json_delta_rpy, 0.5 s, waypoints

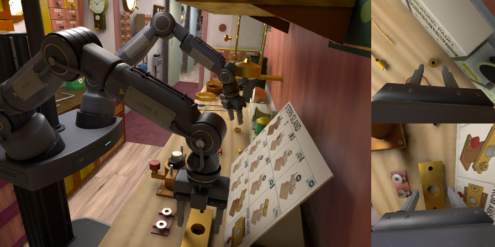R 640 -215 36, 0 0 -100, 99 15 0, 71. L 605 404 64, 21 27 -94, 79 -61 0, 45. Base. Camera 750 -629 453, -32 87 -38, 93 36 4

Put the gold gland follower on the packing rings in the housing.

{"right": {"position": {"x": -0.4, "y": 0.1, "z": -13.0}, "rotation": {"roll": 0.0, "pitch": -0.1, "yaw": 0.2}}, "left": {"position": {"x": -0.2, "y": 0.0, "z": 0.1}}, "base": {"forward": 0.3, "left": -0.2, "turn_left": 0.0}}
